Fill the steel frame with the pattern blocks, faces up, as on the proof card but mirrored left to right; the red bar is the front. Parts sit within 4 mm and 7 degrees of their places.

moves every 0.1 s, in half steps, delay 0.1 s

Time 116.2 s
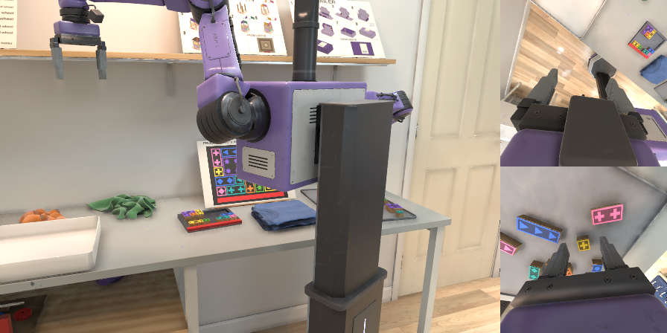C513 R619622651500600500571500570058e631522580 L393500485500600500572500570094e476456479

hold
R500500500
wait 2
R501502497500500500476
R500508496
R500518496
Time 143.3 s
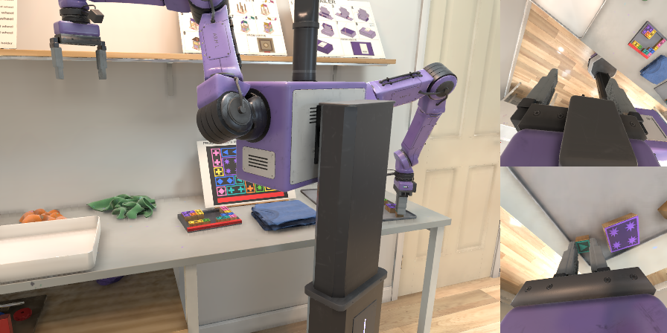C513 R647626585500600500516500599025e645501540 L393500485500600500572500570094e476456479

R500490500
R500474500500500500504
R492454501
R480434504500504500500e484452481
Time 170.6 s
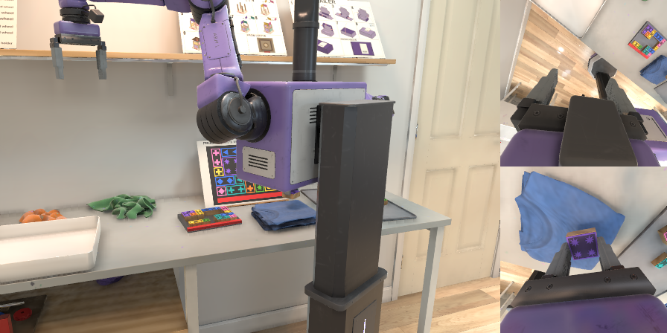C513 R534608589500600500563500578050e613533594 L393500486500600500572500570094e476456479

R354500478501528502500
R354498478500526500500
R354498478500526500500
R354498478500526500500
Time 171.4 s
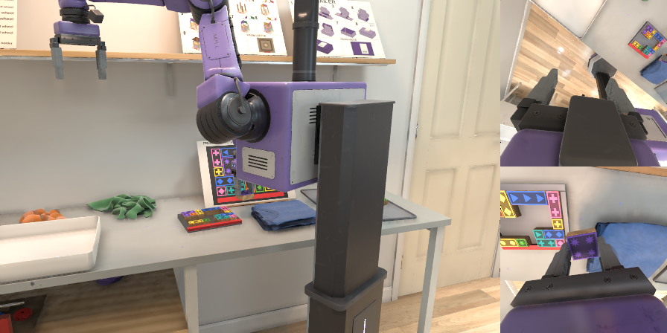C513 R489608583500600499583500556050e568551599 L393500485500600500572500570094e476456479

R393528484501522502500
R416538488501518502500
R436544491501514502500
R457544495
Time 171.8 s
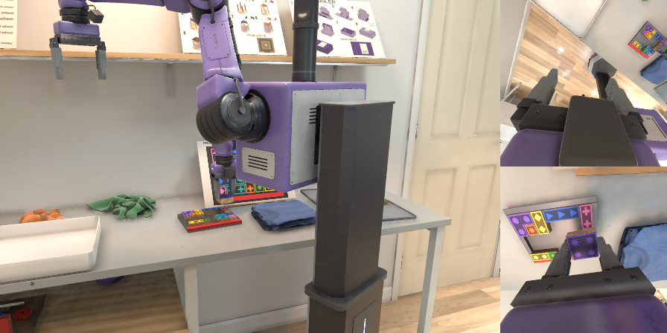C513 R472612581500600499589500546050e554555594 L393500485500600500572500570094e476456479

R475540497501506502500
R487532501
R496522500
hold
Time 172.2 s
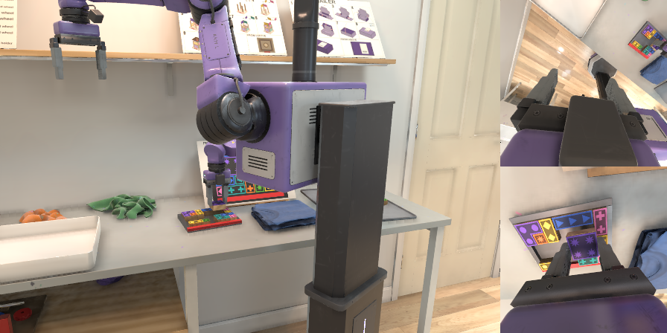C513 R468618580500600499590500543050e551557592 L393500485500600500572500570094e476456479

hold
hold
hold
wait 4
R500504500
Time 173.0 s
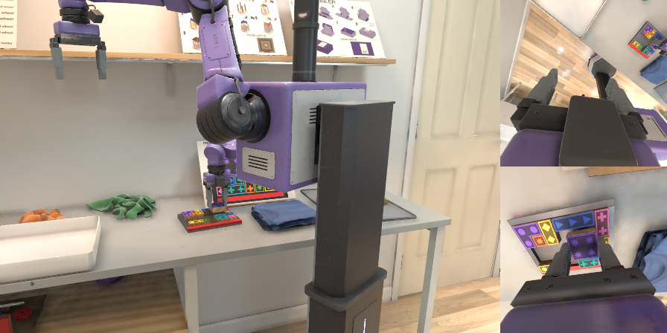C513 R468619581500600500590501543050e551557591 L393500485500600500572500570094e476456479

R500508500500502500500
R500514500
R500518500
R501518502
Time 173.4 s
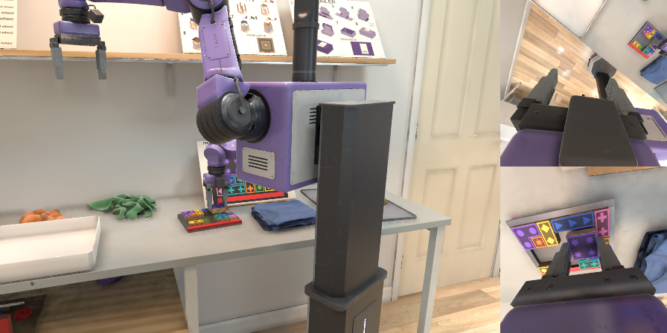C513 R468621581500600500591501542050e551558591 L393500485500600500572500570094e476456479

R503516501
R503514501
R503514501
R503512501
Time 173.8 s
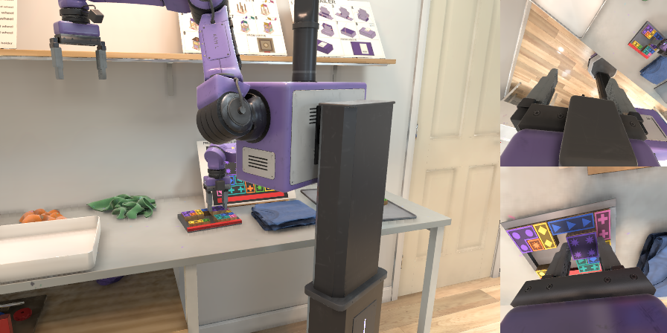C513 R468624581500600500591501542050e551559590 L393500485500600500572500570094e476456479

R500510500
hold
hold
hold
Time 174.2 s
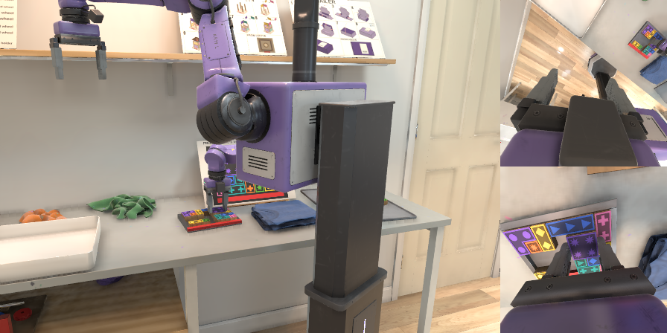C513 R468625581500600500591501542050e551559590 L393500485500600500572500570094e476456479

hold
R500500500500500500510
R500500500500500500508
hold
hold
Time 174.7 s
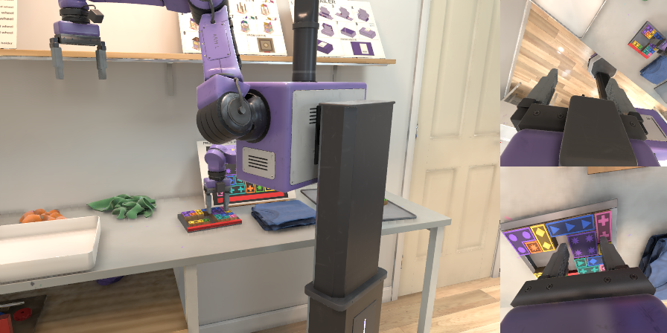C513 R468625581500600500591501542058e551560590 L393500485500600500572500570094e476456479

R502494499
R502482499
R512468502
R529456508
R559450518501504497500e557484529
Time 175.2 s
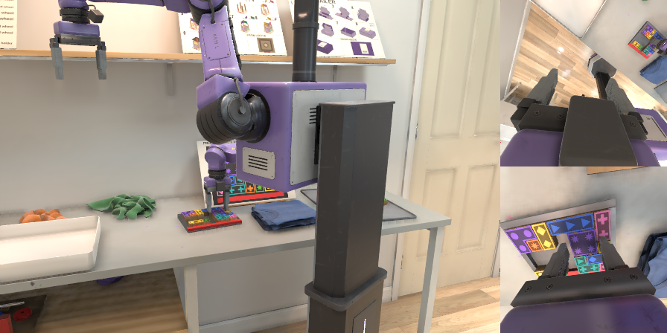C513 R468622581499600500591501542058e553558592 L393500485500600500572500570094e476456479

R589450525
R618458531499506498500
R634468535500506500500
R643478536500508500500
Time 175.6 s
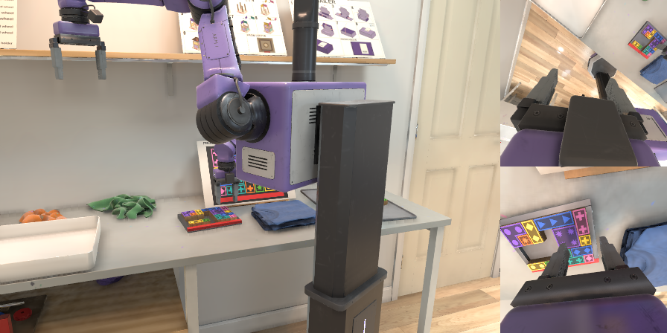C513 R482615584500600500592500540058e568555597 L393500485500600500572500570094e476456479

R648488536499508498500
R648494536
R648498538499506498500
R648500538499506498500
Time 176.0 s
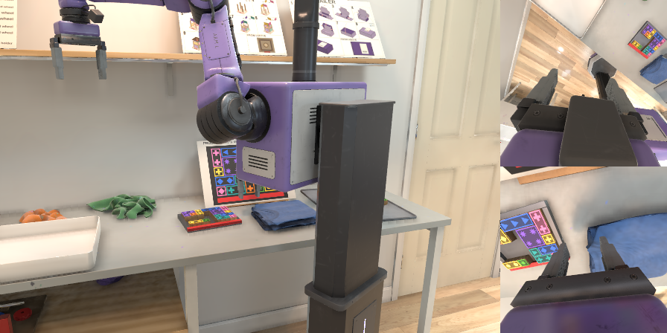C513 R504613590499600500593501536058e590549598 L393500485500600500572500570094e476456479

R650500537499508498500
R648500536499508498500
R648500536
R646500537499506498500
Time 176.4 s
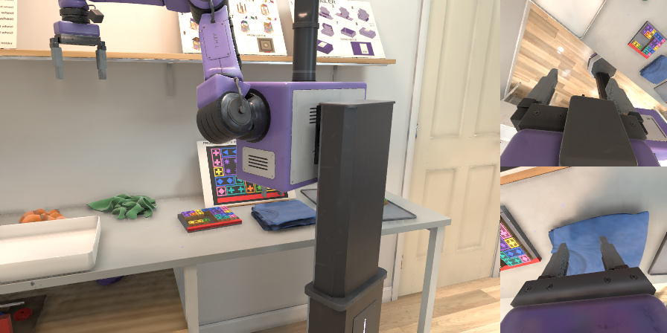C513 R527613595500600500594500533058e611537594 L393500485500600500572500570094e476456479

R646500537499506498500
R646498537499508498500
R646498537500508500500e565376442
R648498538500508500500e551380439
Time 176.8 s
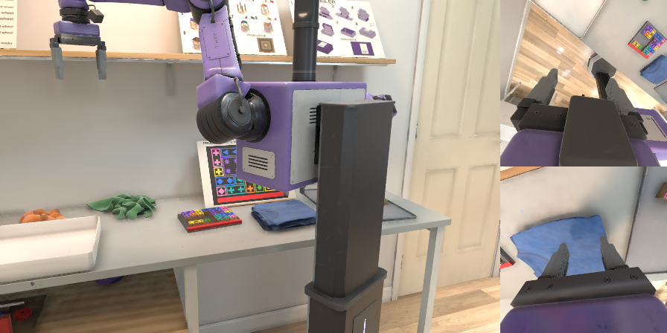C513 R550613601500600500596500530058e625519586 L393500485500600500572500570094e476456479

R647500539500506500500e540390439
R647500539500506500500
R647498539500506500500
R644500538500508500500
